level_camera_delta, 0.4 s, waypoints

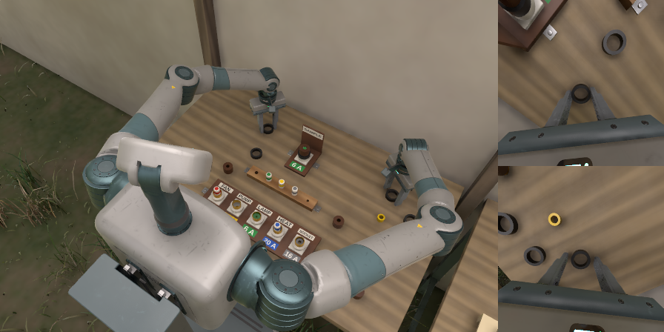R 457 1275 754, 0 100 0, -32 0 95, 65. L 21 1276 1080, 0 100 0, -95 0 -31, 46. Base. Camera 1292, -4 82 57, 100 4 0

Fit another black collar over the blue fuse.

R500501500500500500460 L501500499500501499490 B500499500
